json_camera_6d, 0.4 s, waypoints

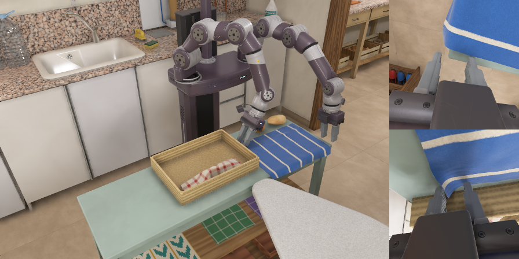R 210 49 1394, -37 89 27, 52 45 -73, 31. L 572 29 1375, 11 89 45, -52 -33 79, 41. Base. Camera 844, -5 -84 -55
{"right": {"position": [0.210, 0.049, 1.394], "rotation": [0.765, 0.127, 0.631, 0.524, 0.446, -0.725], "gripper": 0.031}, "left": {"position": [0.572, 0.029, 1.375], "rotation": [-0.847, 0.325, -0.422, -0.520, -0.334, 0.786], "gripper": 0.041}, "base": [0.000, 0.000, 0.000]}

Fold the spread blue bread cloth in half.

{"right": {"position": [0.208, 0.047, 1.395], "rotation": [0.771, 0.112, 0.627, 0.524, 0.446, -0.725], "gripper": 0.042}, "left": {"position": [0.569, 0.026, 1.375], "rotation": [-0.849, 0.320, -0.421, -0.519, -0.352, 0.779], "gripper": 0.042}, "base": [0.000, 0.000, 0.000]}
